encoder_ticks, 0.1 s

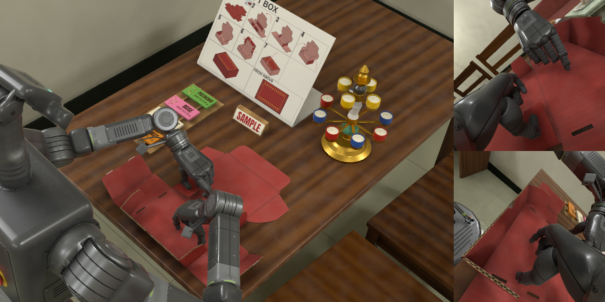R joints 36 27 -48 97 68 -74 -46, 400 -48 18, 0 -1 -100, -2 100 -1, 47, tips 15 4 124, 15 89 126, 6 43 74, -10 40 66, -22 39 60. L joints 42 15 -35 65 81 -74 -72, 510 40 20, 0 -26 -97, -2 97 -26, 31, tips 17 -14 107, 16 -78 108, 6 -43 75, -10 -40 66, -21 -39 59. Torso joints 288. Base. Camera -335 -858 1468, 51 48 -72, 72 -69 5
2460,2352,1501,3146,2822,1202,1520,47,15,4,124,15,89,126,6,43,74,-10,40,66,-22,39,60,2528,2222,1655,2786,2968,1209,1227,31,17,-14,107,16,-78,108,6,-43,75,-10,-40,66,-21,-39,59,288,0,0,2048

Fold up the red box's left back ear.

2461,2347,1488,3136,2801,1197,1527,48,15,4,124,15,92,126,6,43,75,-10,40,66,-21,39,60,2526,2216,1654,2772,2967,1217,1215,31,16,-14,108,16,-78,107,6,-44,74,-10,-40,66,-21,-39,59,287,0,0,2048
